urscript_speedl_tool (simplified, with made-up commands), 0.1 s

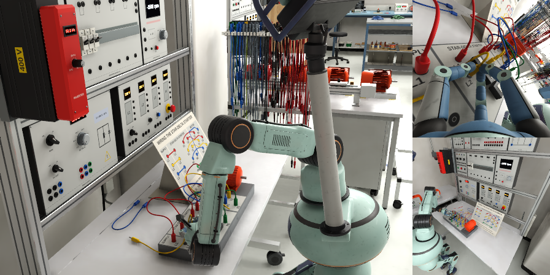R -62 799 1242, -15 24 96, 96 -19 20, 4, tips 0 -20 145, 5 0 147, -4 1 146. Base. Camera 881, -1 36 93, 100 3 0

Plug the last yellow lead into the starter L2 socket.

speedl(in_tool([-0.029, -0.002, 0.010, 0.07, -0.29, 0.06]), a=5)
rq_move(189)
set_thumb([0.000, 0.000, 0.000])
set_index([0.000, 0.000, 0.000])
set_middle([0.000, 0.000, 0.000])
set_base([0.000, 0.000, 0.00])
